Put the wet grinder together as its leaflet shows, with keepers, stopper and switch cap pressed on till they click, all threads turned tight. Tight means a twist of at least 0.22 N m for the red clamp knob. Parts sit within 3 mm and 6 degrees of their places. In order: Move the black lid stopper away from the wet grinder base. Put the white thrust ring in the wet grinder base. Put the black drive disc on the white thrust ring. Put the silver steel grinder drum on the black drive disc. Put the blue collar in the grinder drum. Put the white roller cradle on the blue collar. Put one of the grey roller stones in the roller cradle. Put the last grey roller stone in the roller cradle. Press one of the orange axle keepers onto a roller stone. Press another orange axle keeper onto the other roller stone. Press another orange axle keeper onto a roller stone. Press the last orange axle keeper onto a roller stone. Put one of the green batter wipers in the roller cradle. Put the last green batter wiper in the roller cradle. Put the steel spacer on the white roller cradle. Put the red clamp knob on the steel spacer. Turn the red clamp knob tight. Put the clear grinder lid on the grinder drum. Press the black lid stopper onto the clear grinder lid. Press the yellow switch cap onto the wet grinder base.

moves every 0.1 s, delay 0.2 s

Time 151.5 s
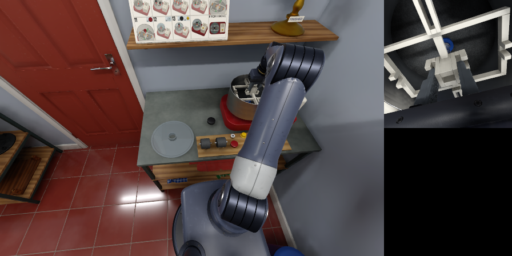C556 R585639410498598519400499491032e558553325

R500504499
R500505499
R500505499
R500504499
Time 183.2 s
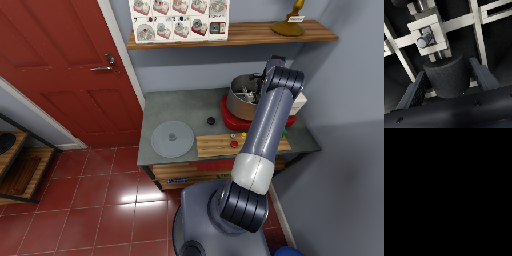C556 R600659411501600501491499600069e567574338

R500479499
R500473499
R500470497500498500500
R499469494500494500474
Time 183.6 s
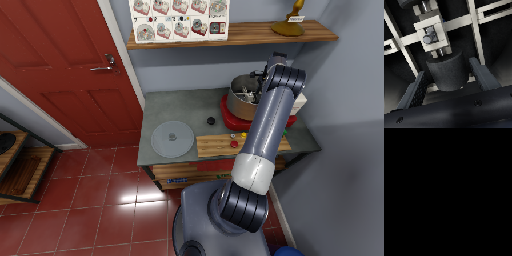C556 R600653411501600501491499600069e567571336

R498468488500486500500
R497470482500480500500
R497477482500480500500
R498485484499481500500
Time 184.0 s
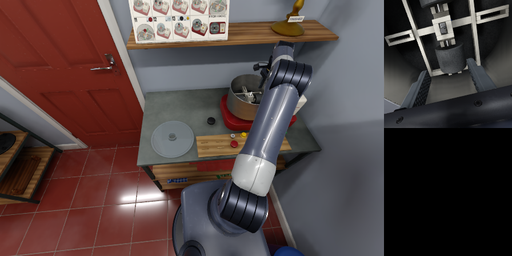C556 R600639408501600501476499597052e565562331

R498490484499481500500
R497489481500478500500
R497488474500472500500
R497488469499467500500
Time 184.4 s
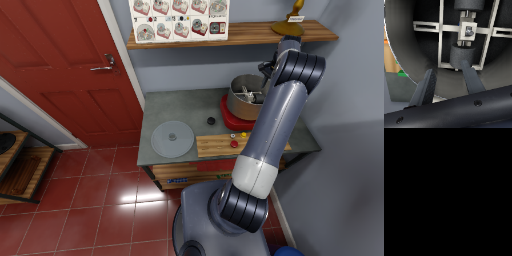C556 R599633400501600501448500585043e563554324

R498490470499469500500
R498494474499473501500
R499496481500480501500
R499498485500485500500
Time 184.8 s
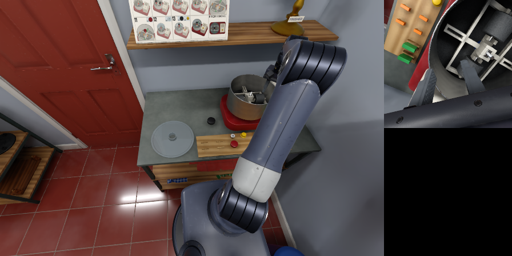C556 R598629388501600501415500553043e561545315

R499501484499483500500
R499505480499477500500
R498510476500469500500
R498516473500464500500
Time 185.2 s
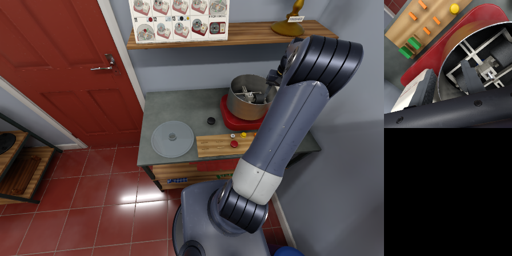C556 R597629381500600500404500526043e560541310

R498520473500461500500
R498524475500461500500
R498526477499462501500
R498526479499463501500
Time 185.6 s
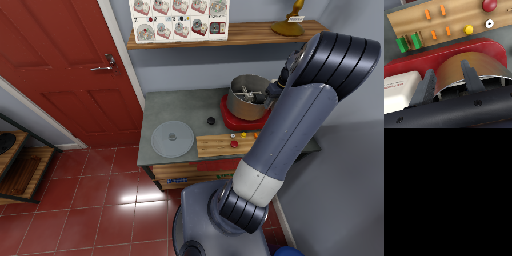C556 R596638369501600501406501465043e559538305

R498524482500468500500
R498522484500472500500
R498525484500470500500
R498530482500466500500
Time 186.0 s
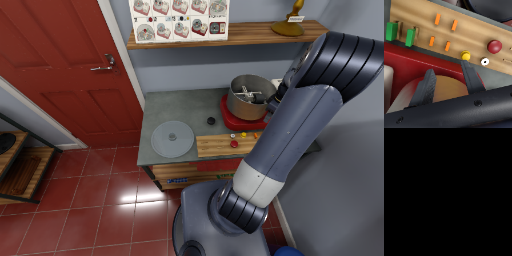C556 R596648361500600500431500428043e561539305

R498534480500463500500
R498537480500463501500
R498539482500467501500
R498536486500474500500
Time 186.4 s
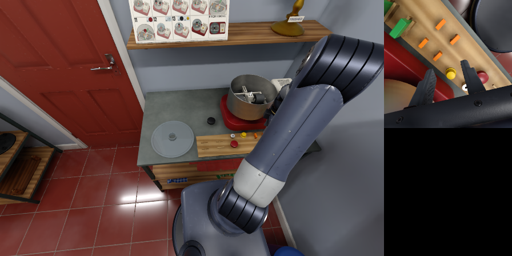C556 R595665353499600500483500401043e565542308

R499527491500484500500
R500516496501493500500
R500507498
hold
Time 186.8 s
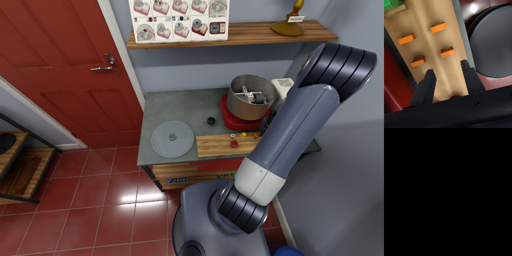C556 R595677349499600500510500400043e569547312

hold
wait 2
R500500501
hold
hold
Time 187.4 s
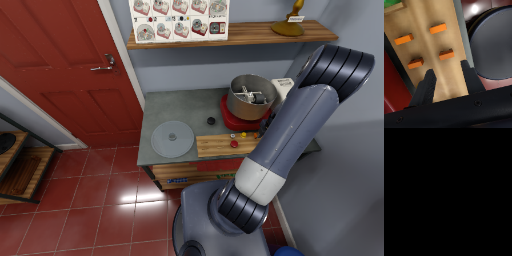C556 R595677349499600500510500400043e569547313

R499501499
R500505499
R501511499
R501518499499501499500
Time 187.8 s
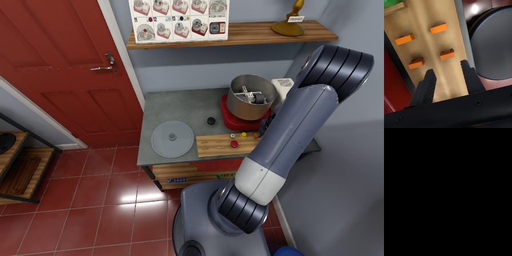C556 R595678349499600500510500400043e570548313

R501522499
R500520499
R500514499
R500507499
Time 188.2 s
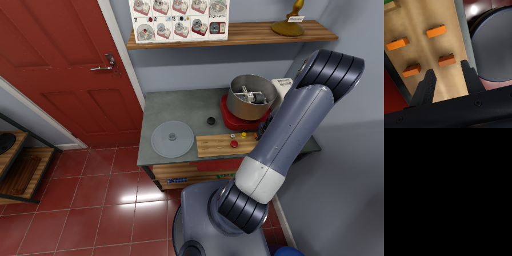C556 R595686348500600499509499400043e573554318

hold
hold
R500499500500500500474
hold
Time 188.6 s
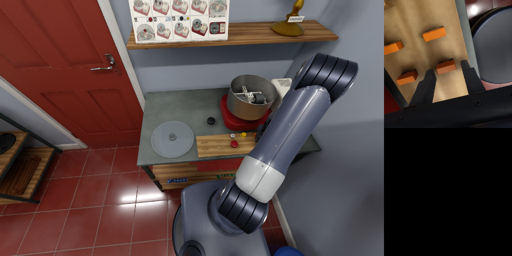C556 R595689348500600499509499400043e574555319

hold
hold
hold
hold
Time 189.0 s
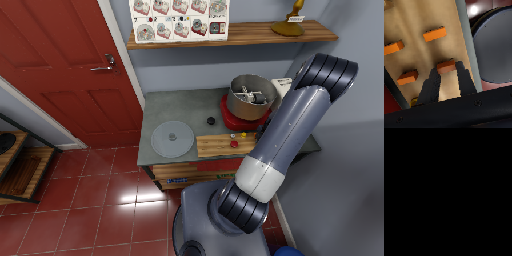C556 R595689348500600499509499400027e574555319

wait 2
R500493499
R499486500
R497477502
R495469504
R492464507
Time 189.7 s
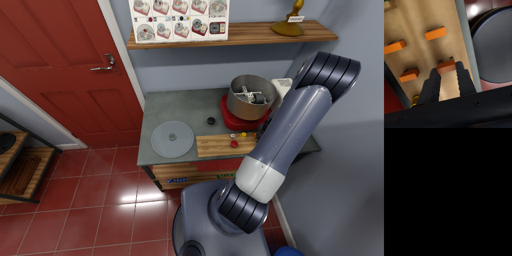C556 R595685349500600499509499400027e571551316

R490462509500500499500
R488459511
R487458511
R489464510
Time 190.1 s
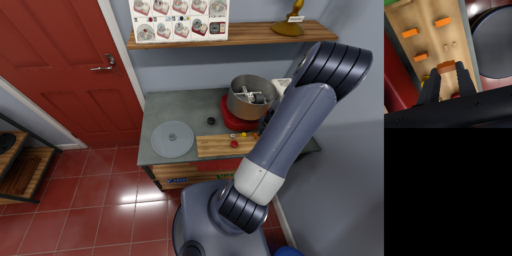C556 R591667353501600499509499400027e563542309

R491471509
R490471510
R489467513
R486462518
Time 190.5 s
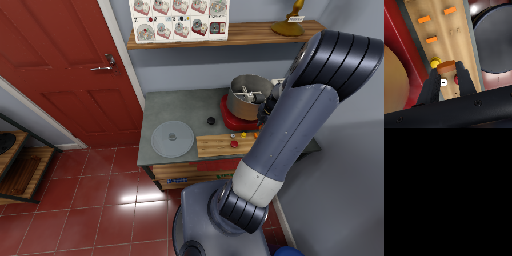C556 R586654357501600499509499400027e556536303

R484458523500500499500
R484462527
R485469529
R489479527
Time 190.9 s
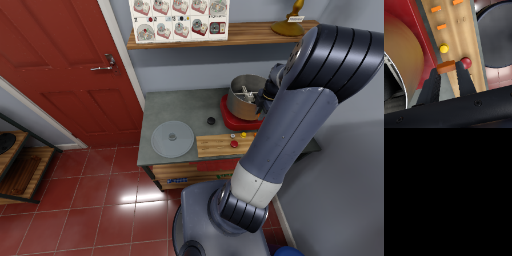C556 R579635367502600499509499400027e550534301

R493489521
R494494519
R493496520
R490500529
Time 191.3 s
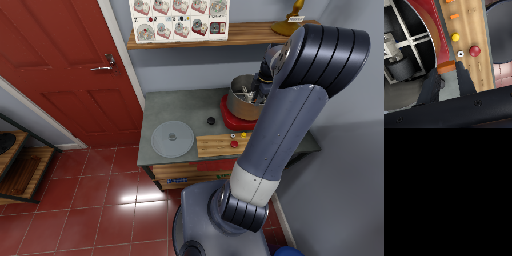C556 R575628376502600499509499400027e549536305

R486504538500500499500
R484509538
R485512531
R489512521
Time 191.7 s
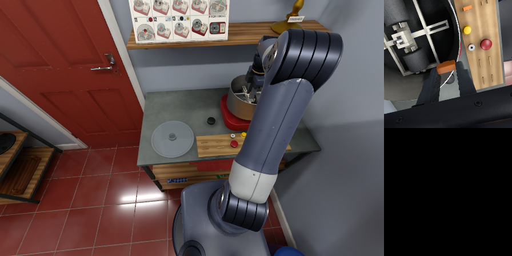C556 R569630392503600498509498400027e548543316

R491511515
R490516516
R488522520
R489527518
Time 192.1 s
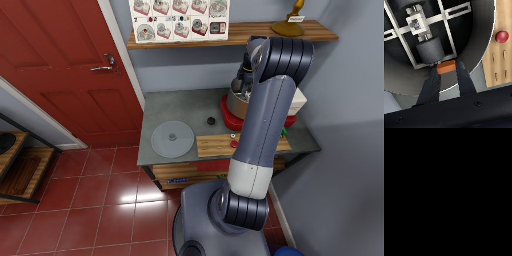C556 R565635400503600499509499400027e547549324

R492528512
R496524506
R499515501
R500507499
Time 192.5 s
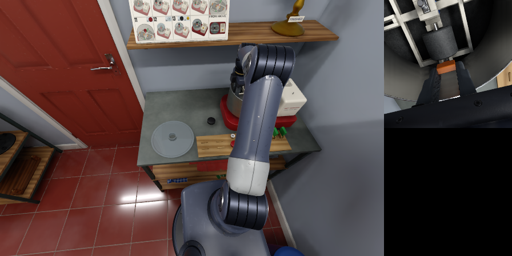C556 R561647407503600499509498400027e546557332

hold
R501501498500500499500
hold
hold
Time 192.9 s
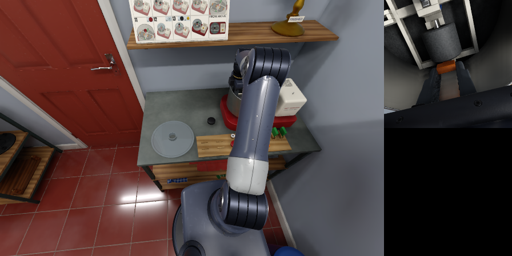C556 R561650408503600499509499400027e546557332

hold
hold
R501499499
R502499499
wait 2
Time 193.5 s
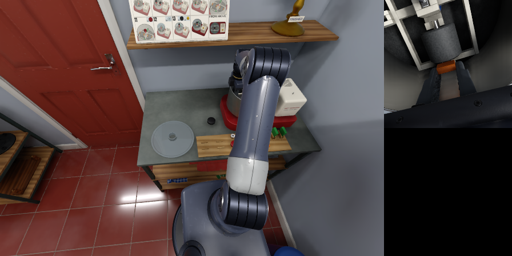C556 R561650408503600499509499400027e546557332

hold
R500500498
R499500498500499499500
R499501499
R499503499
R500504499
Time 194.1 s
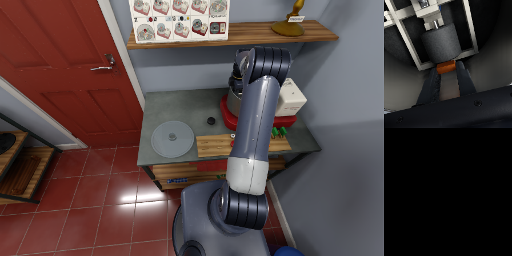C556 R560650407504600499510499400027e546557332

R500504499
R500504499
R500504499
R500504499
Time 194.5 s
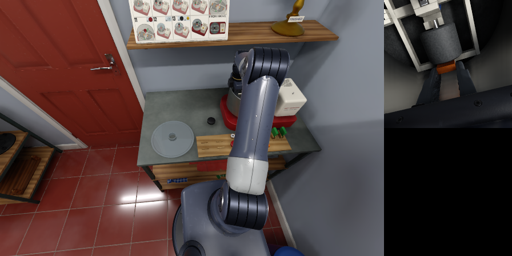C556 R560652407504600499510499400027e546558333

R500504499
R500504499
R501505499
R501506498
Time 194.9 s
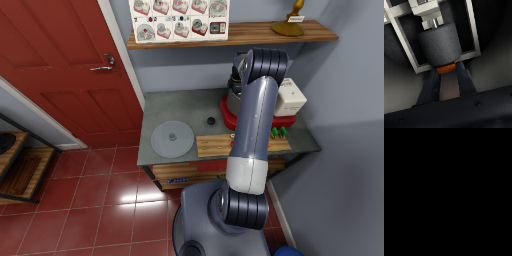C556 R560654408504600499510499400027e546558333

R501508498
R501510498
R501512498
R501513498
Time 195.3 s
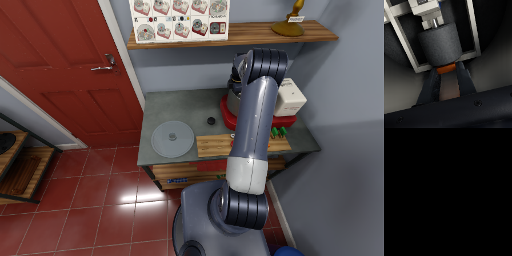C556 R560654408504600500510499400027e546559334

R501500499
hold
hold
hold
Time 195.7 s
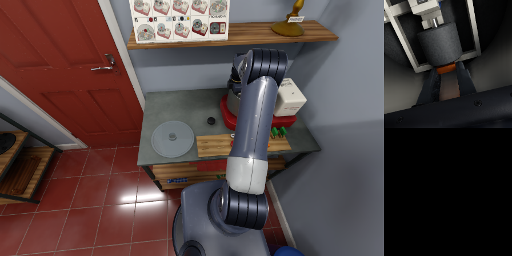C556 R560654408504600499510499401027e546559333

hold
hold
R500499499500500500500
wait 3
R500499499500500500510
hold
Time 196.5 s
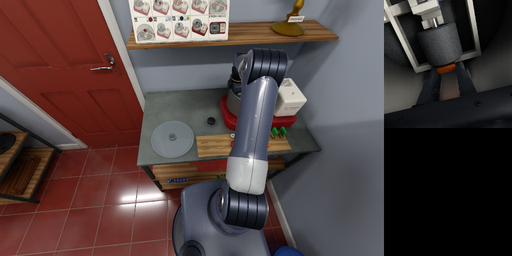C556 R560654408504600499510499400027e546558333

hold
hold
R501498499
R501492498500500499500
R502484497
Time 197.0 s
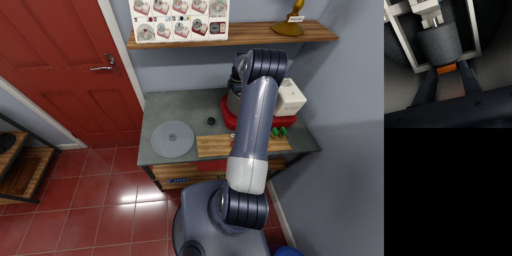C556 R560654408504600499510499400037e546558333

R504476495
R509471492500500499505
R517469486500500497500
R523472480500500496500
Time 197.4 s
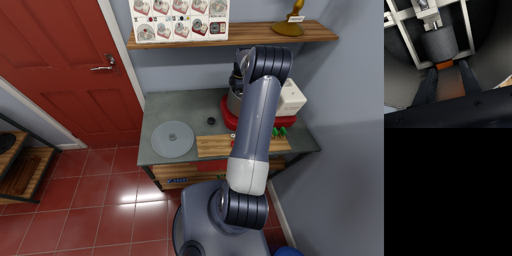C556 R563643405506600499510499401042e546554329

R524479480500500496500
R521485482500500496500
R520487482501500496500
R522487479501500495500
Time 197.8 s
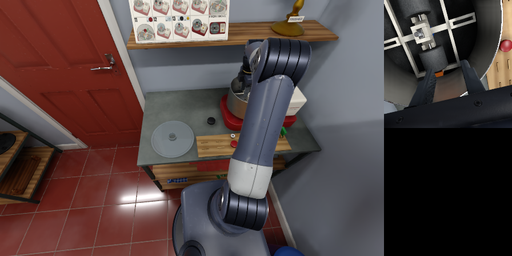C556 R572635398511599500510499400042e548547321

R527487470500500494500
R530487463500500494500
R528491462501500494500
R522496466501500494500
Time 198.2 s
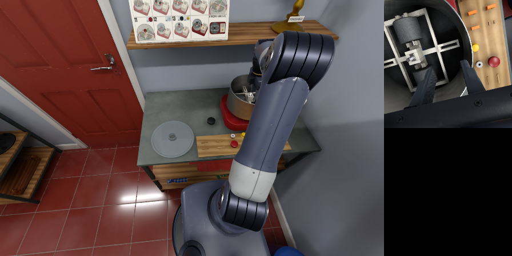C556 R583630386519598501510499400042e549539311

R513499476500500496500
R509501481500500497500
R511507478500500496500
R515514472500500495500
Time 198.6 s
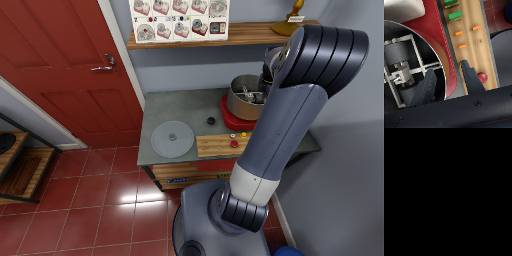C556 R590629374525597502510499400042e549535303

R519525469501500494500
R521534469501500492500
R519539475501500493500
R515536482501500494500
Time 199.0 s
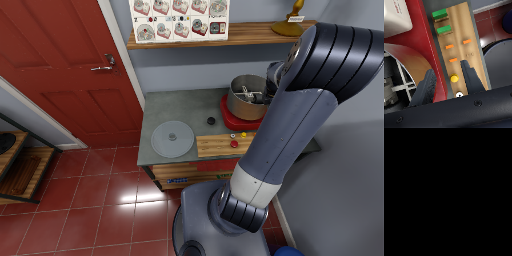C556 R599640361535594503510499400042e551533299

R511529488500500495500
R509526490500500496500
R512532490501500495500
R513538488501500494500
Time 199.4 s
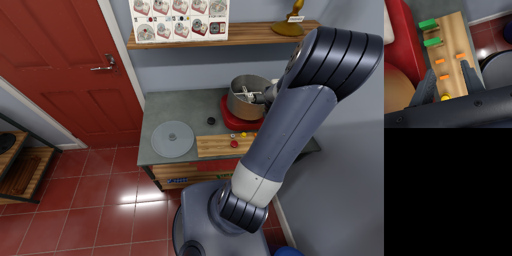C556 R604654355541591503509499400042e555537304

R513541487501500494500
R512537489501500495500
R507526493
R504516496500500498500
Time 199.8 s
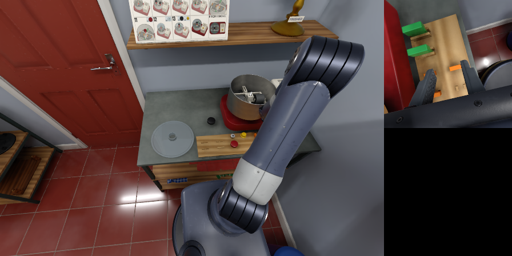C556 R610671350549587504509500400042e563545314

hold
R500501499
hold
hold
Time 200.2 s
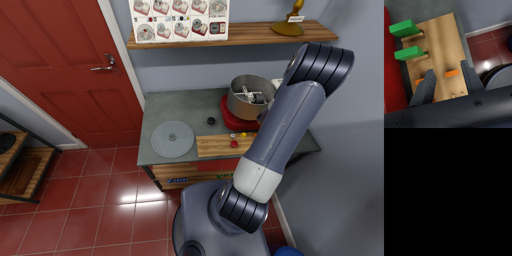C556 R611676350550586504509500400042e565548317

R500505500
R499511500
R499517500501501500500
R499521500
R500518499
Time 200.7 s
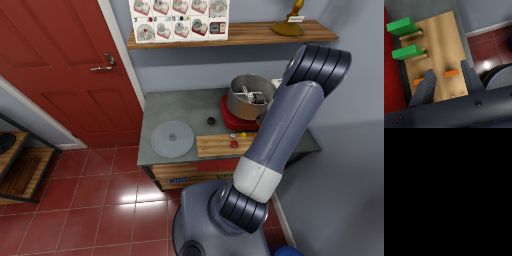C556 R611679350550586504509500400042e566551320

R500512499
R500506500
hold
hold
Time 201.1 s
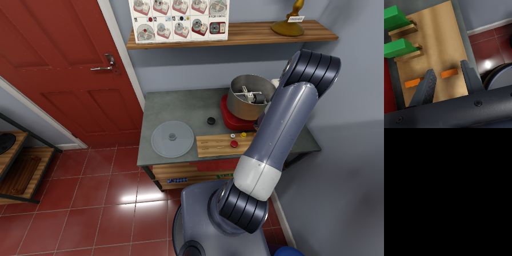C556 R611686350550586505508500400042e568556324

R499499499500500500474
hold
hold
hold
hold
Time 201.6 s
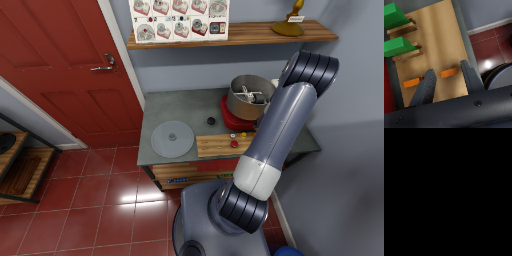C556 R610686350550586505508500400042e568556324

hold
hold
hold
hold
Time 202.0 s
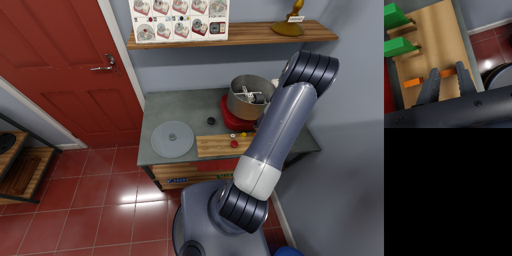C556 R611686350550586504508500400027e568556324

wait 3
R500500500
hold
hold
R500494500
R499486500
R498476502
R497467506
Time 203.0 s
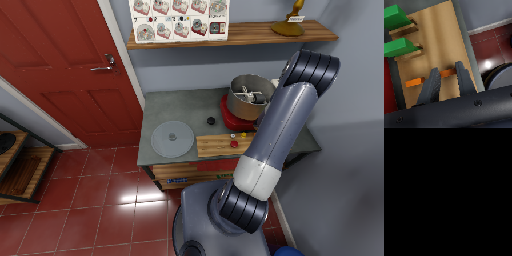C556 R610684350550586505508500400027e567554322

R496460510
R495458512
R494460512
R494462511
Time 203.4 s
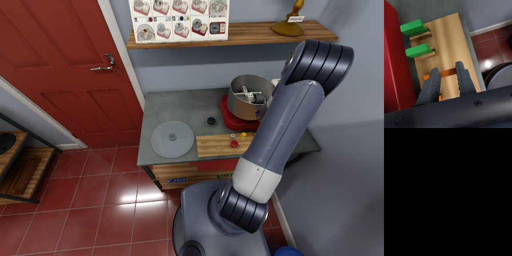C556 R609667354550586505508501400027e560544314

R496466511
R496468511
R494462515
R493456520
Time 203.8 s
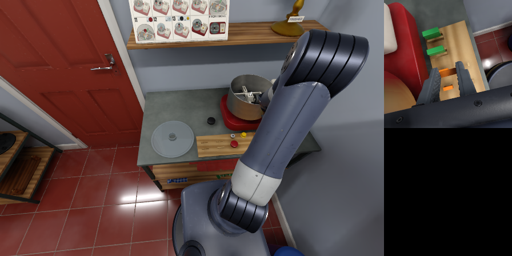C556 R606652359550586505508500400027e554538306

R493456524501500499500
R493460526
R494470524
R495482520
